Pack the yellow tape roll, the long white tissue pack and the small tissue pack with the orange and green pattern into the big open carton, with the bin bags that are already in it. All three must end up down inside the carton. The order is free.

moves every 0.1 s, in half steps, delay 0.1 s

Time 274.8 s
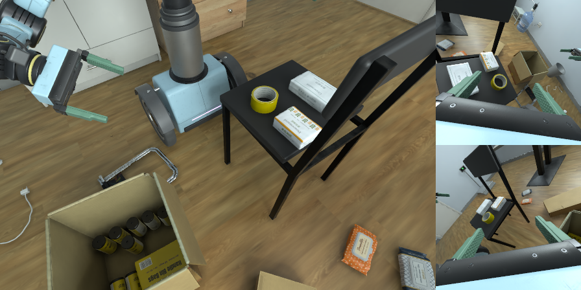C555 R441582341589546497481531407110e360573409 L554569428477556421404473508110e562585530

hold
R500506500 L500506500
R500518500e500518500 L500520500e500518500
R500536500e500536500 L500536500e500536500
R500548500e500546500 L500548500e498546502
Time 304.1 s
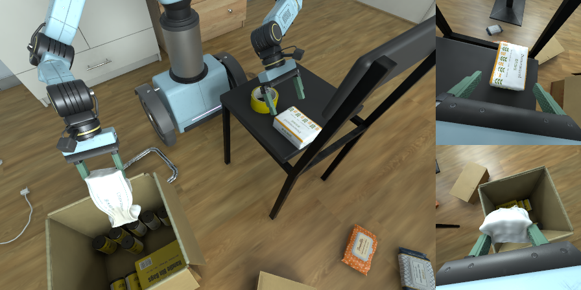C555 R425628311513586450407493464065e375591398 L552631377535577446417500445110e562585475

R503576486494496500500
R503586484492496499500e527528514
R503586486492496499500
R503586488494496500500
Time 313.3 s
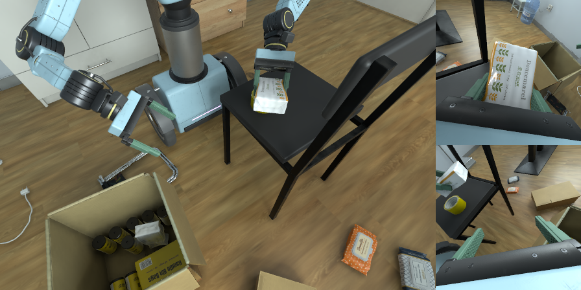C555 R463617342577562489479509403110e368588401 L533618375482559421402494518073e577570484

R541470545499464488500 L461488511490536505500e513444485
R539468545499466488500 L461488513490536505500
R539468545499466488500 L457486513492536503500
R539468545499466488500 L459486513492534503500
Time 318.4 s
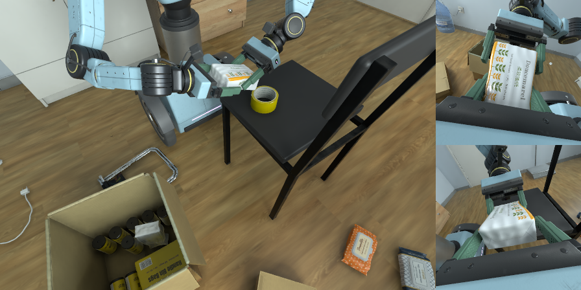C555 R503605381576542550555500417110e400597394 L508610385425543450444500583073e570535463

Re504504504
R500500500500500500497
hold
R500500500500500500497
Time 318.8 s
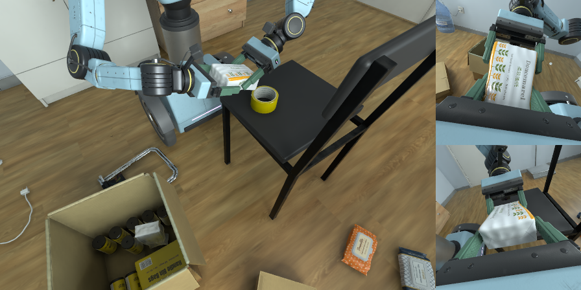C555 R503605381576542550555500417104e401598394 L508610385425543450444500583073e570535463

hold
R500500500500500500497
hold
R500500500500500500497
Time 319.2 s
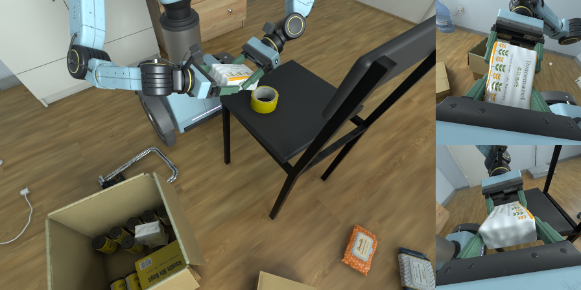C555 R503605381576542550555500417098e401598394 L508610385425543450444500583073e570535463

hold
R500500500500500500497
hold
R500500500500500500497
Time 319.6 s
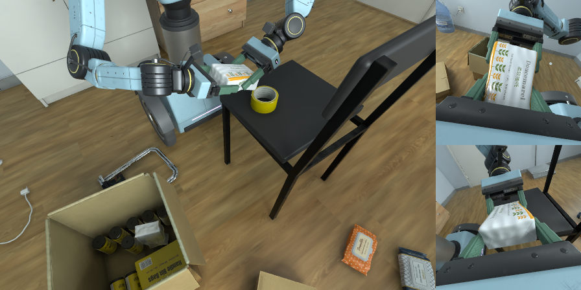C555 R503605381576542550555500417092e401598394 L508610385425543450444500583073e570535463

hold
R500500500500500500497
hold
R500500500500500500497
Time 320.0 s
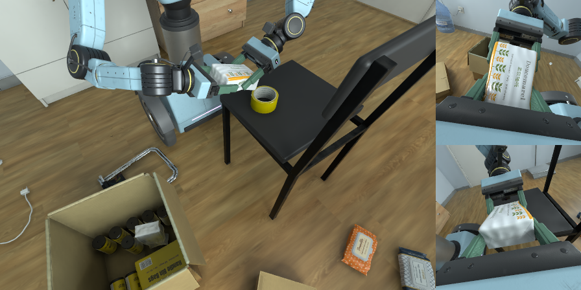C555 R503605381576542550555500417086e401598394 L508610385425543450444500583073e570535463

hold
R500500500500500500497
hold
R500500500500500500497
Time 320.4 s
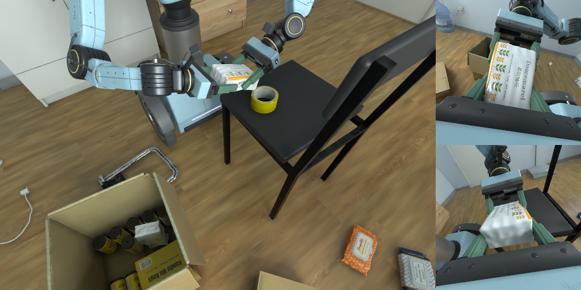C555 R503605381576542550555500417081e401598394 L508610385425543450444500583073e570535463

hold
R500500500500500500497 L500500500500500500497
hold
R500500500500500500497
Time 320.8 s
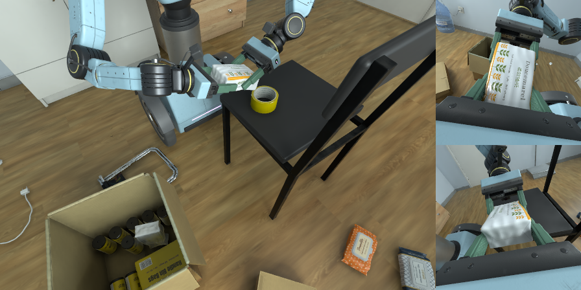C555 R503605381576542550555500417077e401598394 L508610385425543450444500583072e570535463

hold
R500500500500500500497
hold
R500500500500500500497
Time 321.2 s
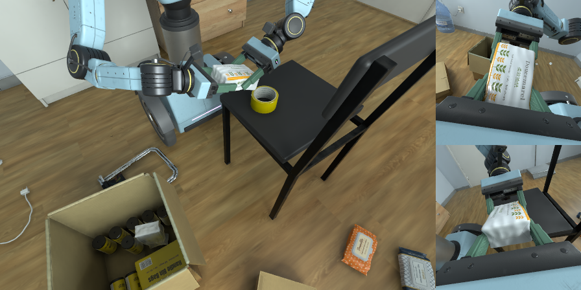C555 R503605381576542550555500417073e401598394 L508610385425543450444500583072e570535463

hold
R500500500500500500497
hold
R500498500500500500497
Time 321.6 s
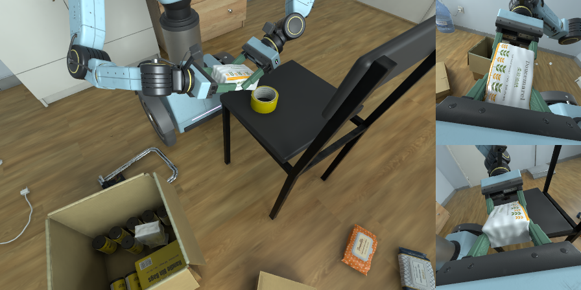C555 R503605381576542550555500417070e401598394 L508610385425543450444500583072e570535463

hold
R500500500500500500497
hold
hold
hold
